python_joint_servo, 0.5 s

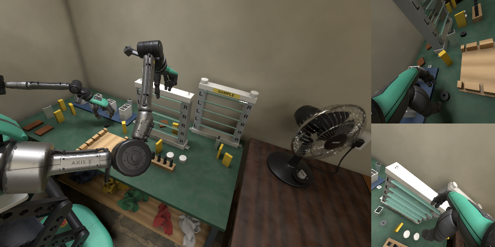R joints 75 31 -34 91 50 -97 18, 599 -174 361, 1 -2 -100, 96 27 1, 66, tips 15 6 125, 23 87 126, 6 87 126, -10 40 66, -21 39 60. L joints 39 59 -48 105 61 -49 3, 510 218 60, 0 -1 -100, -83 56 -1, 46, tips 15 -16 124, 24 -77 125, 6 -78 125, -10 -40 67, -22 -39 59. Torso joints 253. Base. Camera 121 -642 721, 65 45 -62, 63 -77 10
right.servo_j([1.308, 0.546, -0.601, 1.592, 0.864, -1.699, 0.317])
right.gripper.move(0.066)
right.move_thumb(0.015, 0.006, 0.125)
right.move_index(0.023, 0.087, 0.126)
right.move_middle(0.006, 0.087, 0.126)
right.move_ring(-0.010, 0.040, 0.066)
right.move_little(-0.021, 0.039, 0.060)
left.servo_j([0.683, 1.032, -0.836, 1.827, 1.061, -0.856, 0.050])
left.gripper.move(0.046)
left.move_thumb(0.015, -0.016, 0.124)
left.move_index(0.024, -0.077, 0.125)
left.move_middle(0.006, -0.078, 0.125)
left.move_ring(-0.010, -0.040, 0.067)
left.move_little(-0.022, -0.039, 0.059)
torso.move(0.253)
base.move(0.000, 0.000, 0.000)

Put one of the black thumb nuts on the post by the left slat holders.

right.servo_j([1.308, 0.547, -0.601, 1.593, 0.864, -1.700, 0.318])
right.gripper.move(0.065)
right.move_thumb(0.015, 0.007, 0.125)
right.move_index(0.024, 0.087, 0.126)
right.move_ring(-0.010, 0.040, 0.065)
left.servo_j([0.621, 0.964, -0.874, 1.723, 0.992, -0.750, 0.023])
left.move_ring(-0.010, -0.041, 0.066)
left.move_little(-0.021, -0.039, 0.059)
